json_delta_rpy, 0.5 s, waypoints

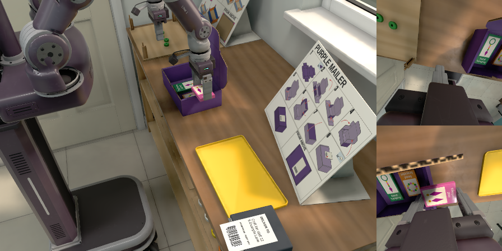R 489 -107 114, 1 -1 -100, 5 -100 1, 81. L 440 269 152, 0 0 -100, 5 -100 0, 0. Base. Camera 180 -1038 793, 20 74 -65, 95 -31 -7

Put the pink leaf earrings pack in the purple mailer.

{"right": {"position": {"x": 2.1, "y": 144.8, "z": -4.9}, "rotation": {"roll": 0.6, "pitch": 0.0, "yaw": 0.1}, "grip": 0.77}, "left": {"position": {"x": 0.0, "y": 0.5, "z": -0.2}}}
